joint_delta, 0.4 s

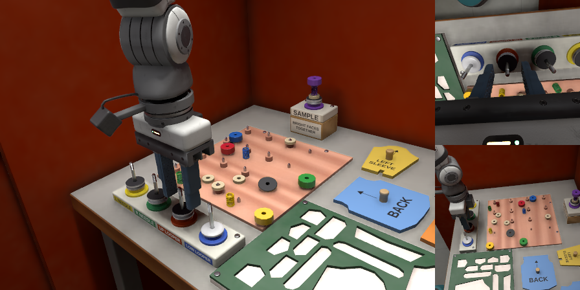R joints 8 30 130 1 19 22, 449 -55 57, 0 0 -100, 52 86 0, 41. Torso joints 526. Base. Camera 7 -243 368, 86 25 -45, 23 -97 -9

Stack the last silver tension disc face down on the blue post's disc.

R539471471517515338500 B500500500
